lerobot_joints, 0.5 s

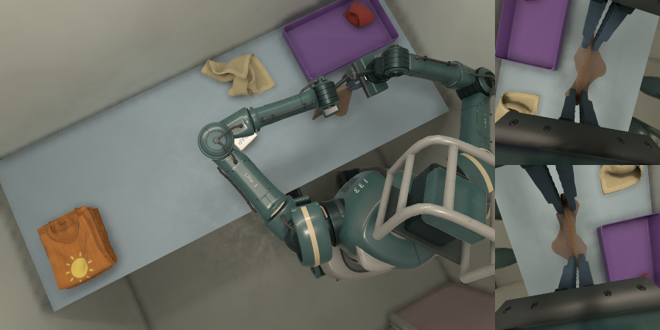R joints 73 33 -62 112 81 -97 -29, 427 -69 980, 11 24 -96, 97 20 16, 7. L joints 102 32 -95 117 89 -71 7, 409 27 980, 21 -26 -94, -97 -21 -15, 9. Torso joints 359. Base. Camera 129 351 2061, 13 -4 -99, -25 -97 0
{"right_j1.pos": 73.5, "right_j2.pos": 32.7, "right_j3.pos": -61.5, "right_j4.pos": 112.2, "right_j5.pos": 81.3, "right_j6.pos": -97.5, "right_j7.pos": -28.9, "right_grip.pos": 6, "left_j1.pos": 102.4, "left_j2.pos": 32.1, "left_j3.pos": -95.0, "left_j4.pos": 117.3, "left_j5.pos": 89.1, "left_j6.pos": -70.8, "left_j7.pos": 7.4, "left_grip.pos": 8, "t1.pos": 358.7, "forward.pos": 0.0, "left.pos": 0.0, "turn_left.pos": 0.0}

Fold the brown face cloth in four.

{"right_j1.pos": 76.3, "right_j2.pos": 32.3, "right_j3.pos": -60.1, "right_j4.pos": 106.2, "right_j5.pos": 79.3, "right_j6.pos": -96.2, "right_j7.pos": -35.3, "right_grip.pos": 5, "left_j1.pos": 105.0, "left_j2.pos": 29.1, "left_j3.pos": -94.9, "left_j4.pos": 110.2, "left_j5.pos": 88.3, "left_j6.pos": -71.4, "left_j7.pos": 3.0, "left_grip.pos": 6, "t1.pos": 358.5, "forward.pos": 0.0, "left.pos": 0.1, "turn_left.pos": 0.0}
